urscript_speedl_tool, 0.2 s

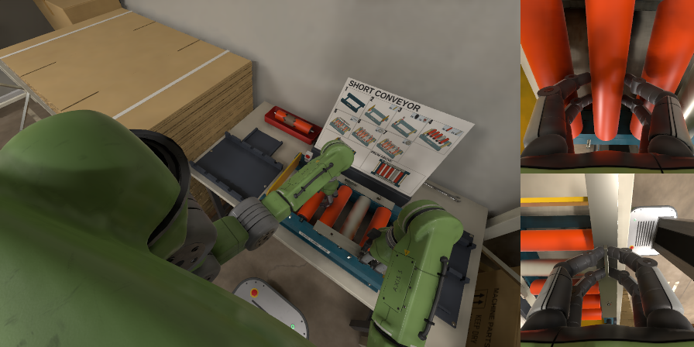R 314 631 136, 0 100 0, -60 -1 -80, 0, tips 19 -9 146, 18 6 146, -18 7 146, -18 -8 146. L 219 719 375, 1 100 0, 80 0 -61, 42, tips 19 29 146, 18 -29 146, -18 -29 146, -18 29 146. Base. Camera 793, 0 83 56, 100 0 0

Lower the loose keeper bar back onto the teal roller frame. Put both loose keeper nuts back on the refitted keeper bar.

speedl(in_tool([0.000, 0.000, 0.000, 0.00, 0.00, 0.00]), a=5) # right
rq_move(255) # right
set_thumb([0.000, 0.000, 0.000]) # right
set_index([0.000, 0.000, 0.000]) # right
set_middle([0.000, 0.000, 0.000]) # right
set_ring([0.000, 0.000, 0.000]) # right
speedl(in_tool([-0.002, 0.000, 0.006, 0.00, 0.00, 0.00]), a=5) # left
rq_move(204) # left
set_thumb([0.000, 0.125, 0.054]) # left
set_index([0.000, -0.170, 0.084]) # left
set_middle([0.000, -0.174, 0.084]) # left
set_ring([0.000, 0.171, 0.083]) # left
set_base([0.000, 0.000, 0.00])
